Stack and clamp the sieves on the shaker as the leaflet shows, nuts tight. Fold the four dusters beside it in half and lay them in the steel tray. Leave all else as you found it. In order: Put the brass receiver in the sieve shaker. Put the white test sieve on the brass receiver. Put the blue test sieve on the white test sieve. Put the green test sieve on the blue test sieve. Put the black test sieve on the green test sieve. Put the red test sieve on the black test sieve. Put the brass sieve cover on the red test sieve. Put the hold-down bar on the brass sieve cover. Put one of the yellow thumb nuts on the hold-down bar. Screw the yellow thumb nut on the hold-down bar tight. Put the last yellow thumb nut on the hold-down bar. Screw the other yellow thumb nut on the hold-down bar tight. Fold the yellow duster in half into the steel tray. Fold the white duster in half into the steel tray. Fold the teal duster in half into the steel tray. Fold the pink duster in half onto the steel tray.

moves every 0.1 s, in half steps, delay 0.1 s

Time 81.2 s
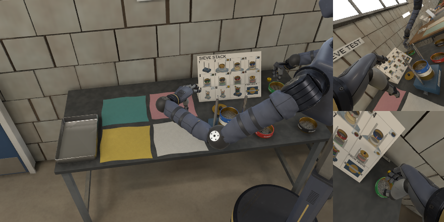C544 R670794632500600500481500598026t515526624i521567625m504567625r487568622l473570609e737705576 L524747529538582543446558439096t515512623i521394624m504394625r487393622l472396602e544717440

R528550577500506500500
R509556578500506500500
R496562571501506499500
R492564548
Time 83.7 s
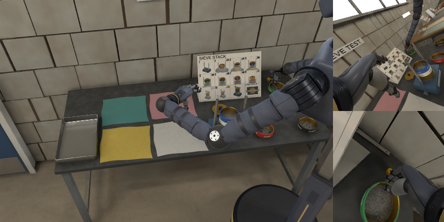C544 R674823654500600500487500599001t515539625i521556625m504554626r487553622l472555609e711725577 L524747529538582543446558439096t515512623i521394624m504394625r487393622l472396602e544717440

Rt500500499i500495500
Rt501515495i499495498m501494498r500497500l500497500
Rt503528488i498489494m501491496
Rt503528488i498489494
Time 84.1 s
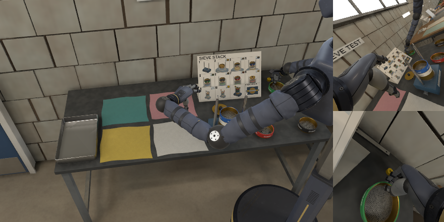C544 R674823654500600500487500599000t515540624i521553626m504553625r487550622l472552609e711725577 L524747529538582543446558439096t515512623i521394624m504394625r487393622l472396602e544717440

Ri499488494m500491496r501496498
Rt504527487i500485493m500490495r501495498
Rt504530485i500483492m501489495
Rt505533482i498481491m501488494r501496498
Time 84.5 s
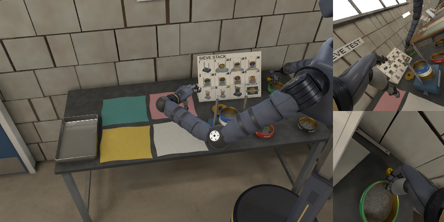C544 R674823654500600500487500599000t515543624i522554625m503553625r487548621l472550609e711725577 L524747529538582543446557439096t515512623i521394624m504394625r487393622l472396602e544717440

Rt504531484i495484493m501489495r501497499
R500498500t503524489i492489495m501492496r500498499
R501490501
R501480501i502486494r500499499
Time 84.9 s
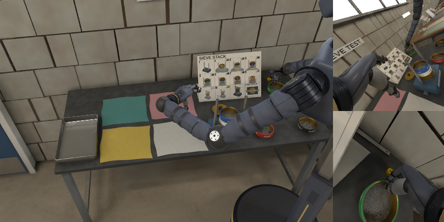C544 R674822654500600500487500599000t514542624i518554625m504552625r488547621l472550609e712724577 L524747529538582543446558439096t515512623i521394624m504394625r487393622l472396602e544717440

R500468500r500501500
R500456497r501500500
R502444496t503528487i499485493m500491496r501499500
R502434490t504531484i498483492m500490495r501498499e550456511
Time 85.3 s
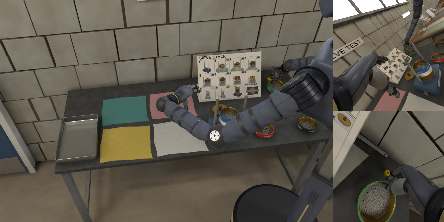C544 R674814654500600500487500599000t516542624i521554625m505552625r488547621l472550609e720720577 L524747529538582543446558439096t515512623i521394624m504394625r487393622l472396602e544717440

R504432472499498501500t504534481i498482491r500497499
R505436452499496501500
R502446434497496500500i501481491
R495456426499494499500r500501500
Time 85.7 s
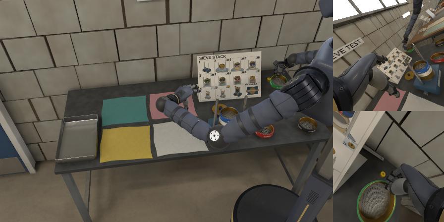C544 R675802648500600501486499599000t516542624i521554625m504552625r488545620l472550609e730711577 L524747529538582543446558439096t515512623i521394624m504394625r487393622l472396602e544717440

R477464427500494500500
R458468433499496501500
R442470444497496500500t504533482r500499500
R433472453497494500500
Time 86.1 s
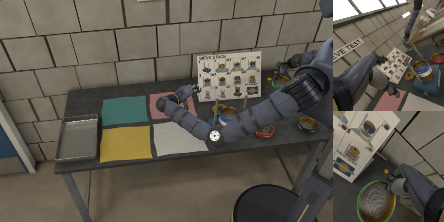C544 R669792631500600501482499598000t515543624i519554625m504552625r488546620l472550609e737706575 L524747529538582543446558439096t515512623i521394624m504394625r487393622l472396602e544717440

R429474459e477522504
R427474461500496500500i501480490r500501500
R426474462500496500500
R424474461499496501500
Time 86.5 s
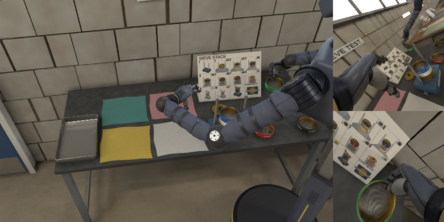C544 R653786622500600500478499598000t515542624i520554625m504552625r488545620l472550609e731713575 L524747529538582543446557439096t515512623i521394624m504394625r487393622l472396602e544717440

R424474461500496500500i499481491r500499499
R426474462499496499500
R426476462497496500500
R425478465499496501500t503533482i496483492
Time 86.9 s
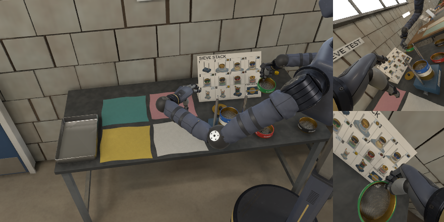C544 R636781613500600500476500597000t516542624i524553625m504552626r488546620l472550609e720722574 L524747529538582543446557439096t515512623i521394624m504394625r487393622l472396602e544717440

R421482466499496501500e435534502
R420484467497496500500e428530503
R419486470i493486493m500489494r501497499e422528500
R419488473496498498500
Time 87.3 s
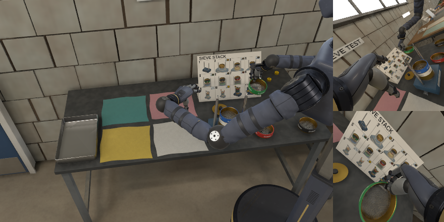C544 R619777606500600499473501596000t516542624i528552624m504553626r487546620l472550609e705729574 L524747529538582543446557439096t515512623i521394624m504394625r487393622l472396602e544717440

R418490474496498498500
R416492476496498498500i495482491m502490495
R416492476496498498500
R416492476494498500500
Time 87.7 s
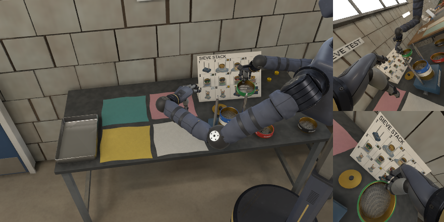C544 R600776600502600496472504596000t515542624i524554625m503552625r488545620l472550609e685733572 L524747529538582543446557439096t515512623i521394624m504394625r487393622l472396602e544717440

R418492477
R418492474496498498500
R421492469496498498500
R427494461494498500500e427490485
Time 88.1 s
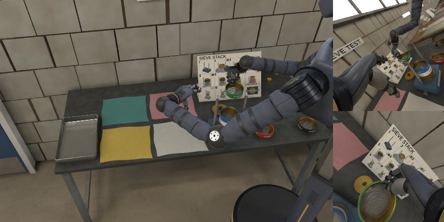C544 R582774594503600492470508595000t515542624i524554625m504552625r488545620l472550609e667733569 L524747529538582543446557439096t515512623i521394624m504394625r487393622l472396602e544717440

R448496442e449496479
R473496425e470508470
R496500415t505533482i495481491r500499499e491518466
R510502416e502520466
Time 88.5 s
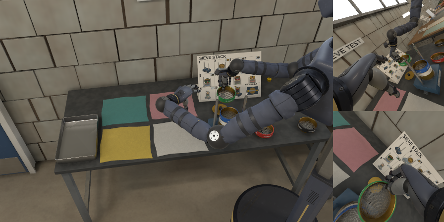C544 R572774580503600491470510595000t515542624i524554625m504552625r488545620l472550609e659734563 L524748529538582543446558439096t515512623i521394624m504394625r487393622l472396602e544717440

R513506424e504518469
R510512437
R506522459
R502530482
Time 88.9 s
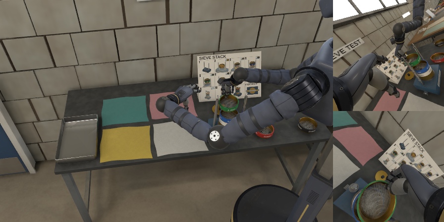C544 R575776565503600491470509595000t515542624i521554625m504552625r488545619l472550609e661738557 L524747529538582543446558439096t515512623i521394624m504394625r487393622l472396602e544717440

R502528493
R501518499
R501508501
hold
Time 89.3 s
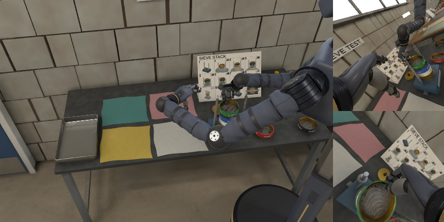C544 R575781563503600491470510595000t515542624i521554625m504552625r488545619l472550609e662739555 L524747529538582543446558439096t515512623i521394624m504394625r487393622l472396602e544717440

hold
hold
R500502500497500500500
R503504500496500501500
R504504502494500503500
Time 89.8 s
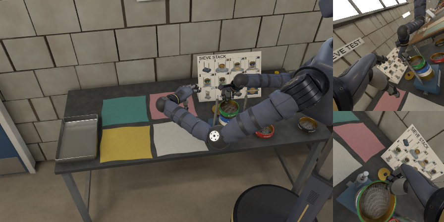C544 R575782563503599490470511595000t515542624i521554625m504552625r488545619l472550609e662739555 L524747529538582543446558439096t515512623i521394624m504394625r487393622l472396602e544717440

R504504502493500504500i498480490
R504504499494500503500
R504504502494500503500
R504504502493500501500
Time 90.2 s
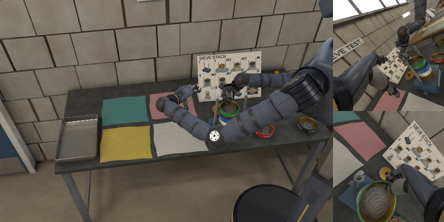C544 R576783563501599485470514594000t515542624i522554625m504552625r488545620l472550609e664739556 L524747529538582543446558439096t515512623i521394624m504394625r487393622l472396602e544717440

R504506502493500501500
R503506500494500503500
R503504500494500503500
hold
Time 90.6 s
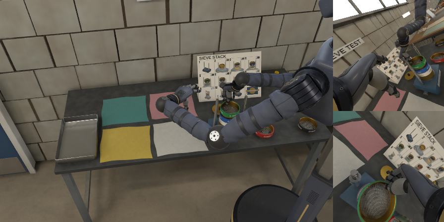C544 R576784564499598481469518593000t515542624i522554625m504552625r488545620l472550609e666740556 L524747529538582543446558439096t515512623i521394624m504394625r487393622l472396602e544717440

R503500500499500501500
hold
hold
R499502499
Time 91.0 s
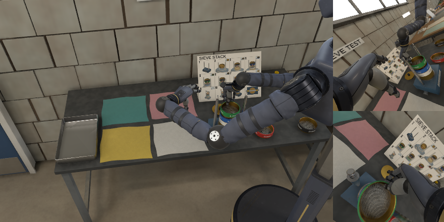C544 R577785564498598480469519593000t515542624i522554625m504552625r488545620l472550609e666740556 L524747529538582543446558439096t515512623i521394624m504394625r487393622l472396602e544717440

R499506499501500499500
R499506499
R500506500
Ri497479489
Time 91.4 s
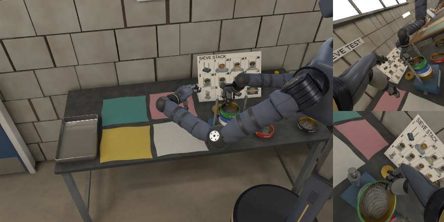C544 R576786563499598481469518593000t515542624i522554625m504552625r488545620l472550609e666740555 L524747529538582543446558439096t515512623i521394624m504394625r487393622l472396602e544717440

hold
hold
R500502500
R500504500
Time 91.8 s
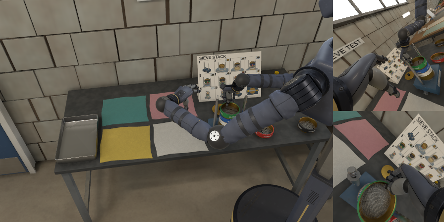C544 R577786564499598481469518593000t515542624i521554625m504552625r488545620l472550609e666740555 L524747529538582543446558439096t515512623i521394624m504394625r487393622l472396602e544717440

R499506499
R500506500
R501506499
R503506500
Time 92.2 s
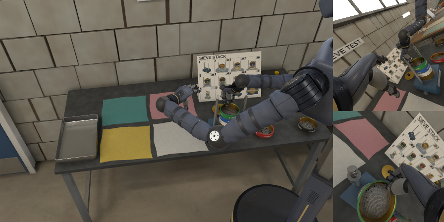C544 R576788563499598481469518593000t515542624i521554625m504552625r488545619l472550609e666740555 L524747529538582543446558439096t515512623i521394624m504394625r487393622l472396602e544717440

hold
hold
R501504499500500497500t502517493i499489496m501495498
Rt500501500i500500501m500499500r500501500
Rt500499500i500502500m500502500r500502500l500502500
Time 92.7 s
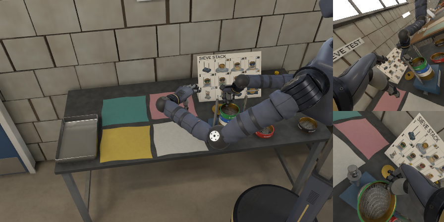C544 R576788563499598481469518593000t515541624i521554625m504552625r488545619l472550609e666740555 L524747529538582543446558439096t515512623i521394624m504394625r487393622l472396602e544717440

R501502499t500498500i500503500m500503500r500503500l500503500
Rt500497499i500504499m500504499r500504500l500505500
Rt500491499i500508499m500509500r499513501l499511500
R501500501t500486500i500513500m500513500r499518502l500516500
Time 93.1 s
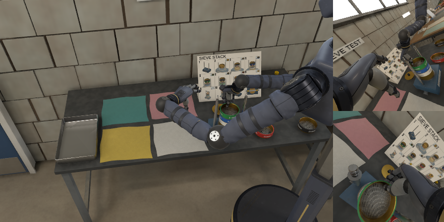C544 R576788563500598481469518593005t515537624i521559625m504557625r488550619l472555609e666740555 L524747529538582543446558439096t515512623i521394624m504394625r487393622l472396602e544717440

R501500501t500489500i500509500
Ri500504500m500506500r500510501l500508500
Rt500498500i500499500l500504500
Rr500503500
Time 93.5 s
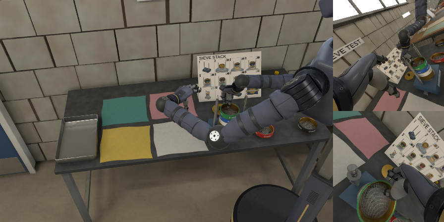C544 R577788563500598481469518593026t515527624i521568625m504568625r487566621l472569609e666740555 L524747529538582543446558439096t515512623i521394624m504394625r487393622l472396602e544717440

hold
hold
R500482500
R500464500e497494511
R500448500e495492515
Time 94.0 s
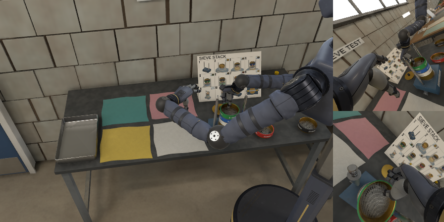C544 R576785563500598481469518593026t515526624i521567625m504568625r487568621l472570609e665740556 L524747529538582543446558439096t515512623i521394624m504394625r487393622l472396602e544717440

R500438506e492490515
R494436529506500500500e486484523
R491444553513500499500
R492466575517500498500
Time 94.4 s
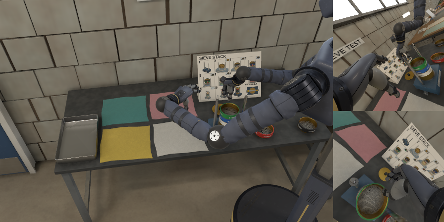C544 R576772568499599484469515594026t515526624i521567625m504568625r487568621l472570609e663736561 L524747529538582543446558439096t515512623i521394624m504394625r487393622l472396602e544717440

R498488588518500500500
R521500583518500500500
R549504572516500499500
R574504549508498500500e576498531
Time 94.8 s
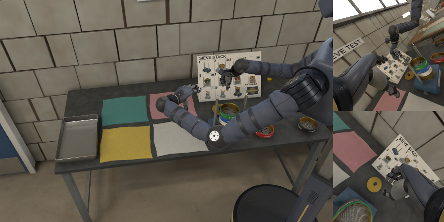C544 R578770586500600497470503595026t515526624i521567625m504568625r487568621l472570609e668734568 L524747529538582543446558439096t515512623i521394624m504394625r487393622l472396602e544717440

R589504533
R595506525
R595506525500498500500
R595506522
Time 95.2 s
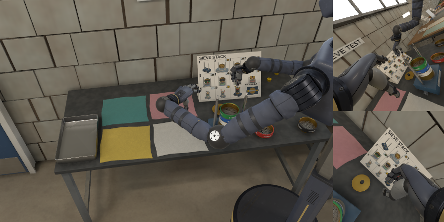C544 R595771593500600500469500595026t515526624i521567625m504568625r487568621l472570609e683734572 L524747529538582543446558439096t515512623i521394624m504394625r487393622l472396602e544717440

R595508519500498500500e598476514
R594512512500498500500e599468511
R595516506500498500500
R594522499
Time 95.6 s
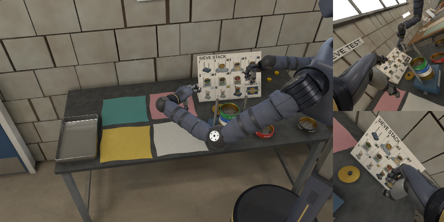C544 R618773598500600500467500594026t515526624i521567625m504568625r487568621l472570609e711727574 L524747529538582543446558439096t515512623i521394624m504394625r487393622l472396602e544717440

R592526492500498500500
R591530485500496500500
R589532482
R589534479499498499500e567442496
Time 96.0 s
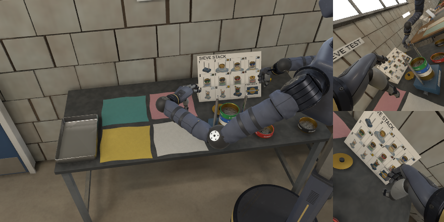C544 R639779596499600500465500594026t515526624i521567625m504568625r487568621l472570609e731716572 L524747529538582543446558439096t515512623i521394624m504394625r487393622l472396602e544717440

R589536479499498499500e561438499
R588536478500498500500e554438497
R585534475500496500500
R584536470
